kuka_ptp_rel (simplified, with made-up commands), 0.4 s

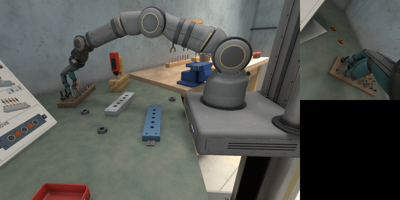R joints 13 60 -2 48 9 36 -10, 700 -132 956, 0 0 -100, 99 -15 0, 9, tips 13 27 104, 20 50 106, 5 49 105. Torso joints 580. Base. Camera 262 509 1167, 10 -91 -39, -100 -9 -4

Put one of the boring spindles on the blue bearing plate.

PTP_REL {A1 20.23, A2 -17.26, A3 21.52, A4 32.70, A5 6.18, A6 -7.71, A7 -32.24}
GRIP(0.0)
